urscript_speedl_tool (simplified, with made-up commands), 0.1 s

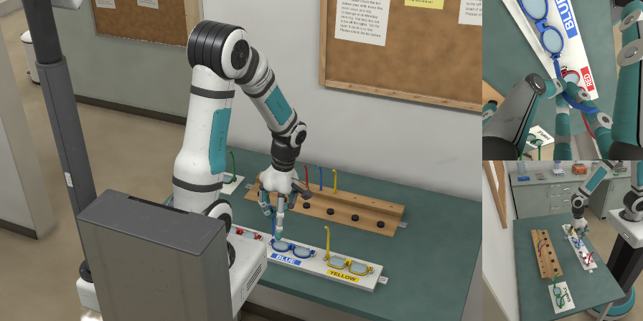R 35 1023 1293, -18 98 -4, -96 -16 23, 0, tips 0 -5 144, 94 -31 144, 6 6 147, -6 8 147, -100 -32 140. Base. Camera 1146, -3 55 84, 100 5 0

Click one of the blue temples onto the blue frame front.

speedl(in_tool([0.000, -0.004, 0.022, 0.00, 0.00, 0.00]), a=5)
rq_move(232)
set_thumb([0.000, 0.000, 0.000])
set_index([0.000, 0.000, 0.000])
set_middle([0.000, 0.011, 0.010])
set_ring([0.010, -0.010, -0.002])
set_little([0.000, 0.000, 0.000])
set_base([0.000, 0.000, 0.00])
